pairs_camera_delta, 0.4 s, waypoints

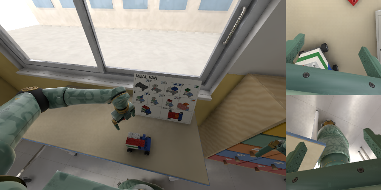R 474 260 323, -4 80 60, 47 55 -69, 110. L -100 152 558, 1 70 71, 68 -53 51, 106. Base. Camera 615, 0 -70 -72

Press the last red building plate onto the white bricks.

R: position x=+0 y=+0 z=+0 | L: position x=-34 y=-37 z=+53 rotation rx=+0.2 ry=-20.9 rz=-21.2 grip=+3 | base forward=+0 left=+0 turn_left=+0.0
